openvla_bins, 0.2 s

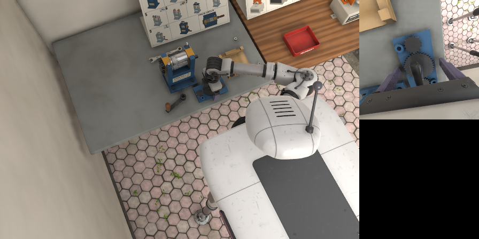R 145 -145 1712, 1 34 94, 38 87 -32, 99. Base. Camera 1587, -1 -34 -94

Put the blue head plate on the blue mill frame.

128 128 129 128 128 128 230 128 128 128
